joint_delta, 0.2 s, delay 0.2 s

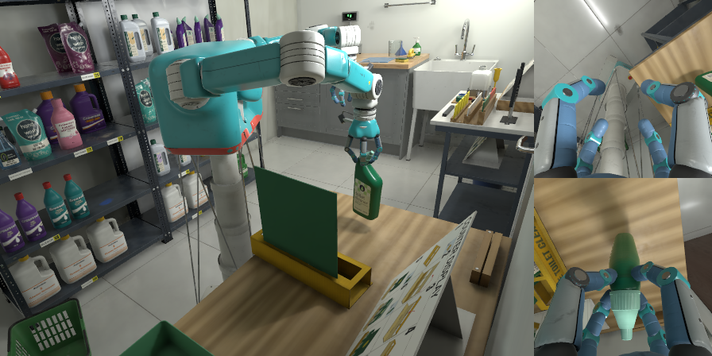R joints 96 40 -101 90 103 -66 64, 483 -134 235, 0 0 -100, 100 -2 0, 26, tips 0 -17 122, 21 0 123, 0 22 123, -19 0 122. L joints 84 50 -68 104 -84 93 53, 437 159 335, 0 -1 -100, 95 -32 0, 55, tips 0 34 123, 34 0 123, 0 -34 123, -35 0 123. Torso joints 567. Base. Camera 424 -1109 666, -21 87 -44, 98 19 -8

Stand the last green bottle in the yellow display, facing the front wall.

R496536545445518435132486t500526483i463501472m500461471r535501473 L501501501501501501501501t500501500i500500500m500500500r500500500 B500500500
